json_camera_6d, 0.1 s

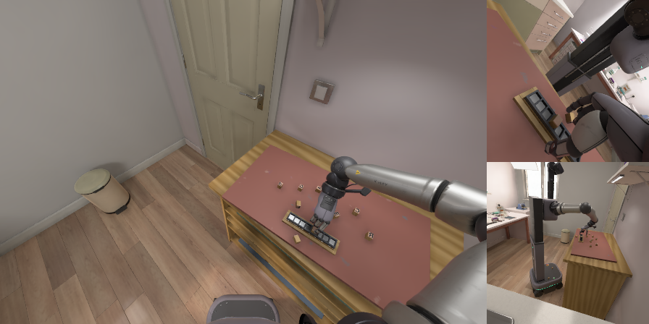R 253 202 567, 0 67 75, -52 64 -57, 39, tips 12 4 104, 13 75 105, 5 37 62, -8 34 56. Base. Head 0 48. Camera 1488, 0 -67 -74
{"arm": {"position": [0.253, 0.202, 0.567], "rotation": [0.854, 0.388, -0.345, -0.519, 0.636, -0.571], "gripper": 0.039, "thumb": [0.012, 0.004, 0.104], "index": [0.013, 0.075, 0.105], "middle": [0.005, 0.037, 0.062], "ring": [-0.008, 0.034, 0.056]}, "base": [0.000, 0.000, 0.000], "head": [0.000, 0.837]}

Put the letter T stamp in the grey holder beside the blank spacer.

{"arm": {"position": [0.279, 0.169, 0.594], "rotation": [0.985, 0.124, -0.117, -0.170, 0.735, -0.657], "gripper": 0.039, "thumb": [0.012, 0.004, 0.104], "index": [0.013, 0.075, 0.105], "middle": [0.006, 0.037, 0.063], "ring": [-0.008, 0.034, 0.056]}, "base": [0.000, 0.000, 0.000], "head": [0.000, 0.837]}
